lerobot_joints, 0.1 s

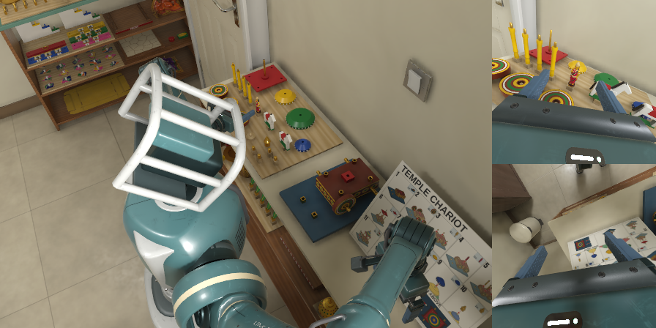R joints -22 135 28 113 -52 74 -143, 392 -277 345, 0 0 -100, 0 100 0, 110. L joints 23 93 -95 97 -55 -68 -11, 320 642 97, 85 50 -15, 51 -86 4, 89. Torso joints 444. Base. Camera 60 -592 1238, 13 64 -76, 95 -29 -9
{"right_j1.pos": -21.9, "right_j2.pos": 134.9, "right_j3.pos": 28.3, "right_j4.pos": 112.9, "right_j5.pos": -51.6, "right_j6.pos": 74.3, "right_j7.pos": -142.7, "right_grip.pos": 100, "left_j1.pos": 22.6, "left_j2.pos": 92.9, "left_j3.pos": -94.7, "left_j4.pos": 97.2, "left_j5.pos": -55.4, "left_j6.pos": -68.5, "left_j7.pos": -11.5, "left_grip.pos": 81, "t1.pos": 444.3, "forward.pos": 0.0, "left.pos": 0.0, "turn_left.pos": 0.0}

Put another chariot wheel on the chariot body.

{"right_j1.pos": -21.9, "right_j2.pos": 134.9, "right_j3.pos": 28.3, "right_j4.pos": 112.9, "right_j5.pos": -51.6, "right_j6.pos": 74.3, "right_j7.pos": -142.7, "right_grip.pos": 100, "left_j1.pos": 19.9, "left_j2.pos": 87.4, "left_j3.pos": -97.0, "left_j4.pos": 88.4, "left_j5.pos": -58.9, "left_j6.pos": -73.4, "left_j7.pos": -6.6, "left_grip.pos": 81, "t1.pos": 444.3, "forward.pos": 0.0, "left.pos": 0.1, "turn_left.pos": 0.0}
